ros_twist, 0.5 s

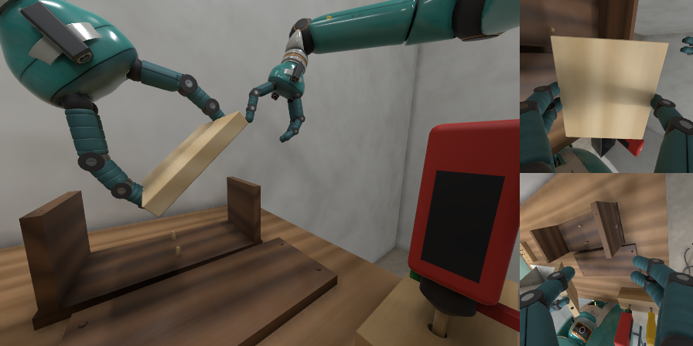R 492 -299 259, 0 42 -91, -24 -88 -40, 77, tips 0 -52 146, 12 43 147, -12 41 146. L 403 -93 207, 0 -69 -72, -1 -72 69, 114, tips 0 66 146, 12 -65 146, -12 -65 147. Base. Camera 175 -52 210, 82 -56 -14, -57 -83 0

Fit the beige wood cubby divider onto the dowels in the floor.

right_twist: {linear: {x: -0.086, y: 0.203, z: 0.030}, angular: {x: 0.58, y: -0.24, z: 0.34}}
right_gripper: {position: 0.048}
right_thumb: {thumb_x: 0.000, thumb_y: 0.029, thumb_z: 0.000}
right_index: {index_x: 0.000, index_y: -0.016, index_z: 0.000}
right_middle: {middle_x: 0.000, middle_y: -0.012, middle_z: 0.000}
left_twist: {linear: {x: -0.001, y: -0.003, z: 0.000}, angular: {x: -0.03, y: 0.00, z: 0.01}}
left_gripper: {position: 0.099}
left_thumb: {thumb_x: 0.000, thumb_y: 0.000, thumb_z: 0.000}
left_index: {index_x: 0.000, index_y: 0.000, index_z: 0.000}
left_middle: {middle_x: 0.000, middle_y: 0.000, middle_z: 0.000}
cmd_vel: {linear: {x: 0.000, y: 0.000}, angular: {z: 0.000}}
